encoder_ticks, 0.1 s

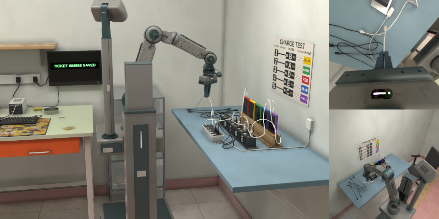R joints 61 14 -31 107 12 64 52, 91 -434 145, 7 3 -100, -51 86 0, 3. Torso joints 410. Base. Camera -2159 248 670, 95 -18 -25, -19 -98 0
2747,2205,1697,3263,2185,2775,2643,3,410,0,0,2048

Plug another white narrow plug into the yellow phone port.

2765,2212,1718,3244,2175,2794,2499,5,410,0,0,2048
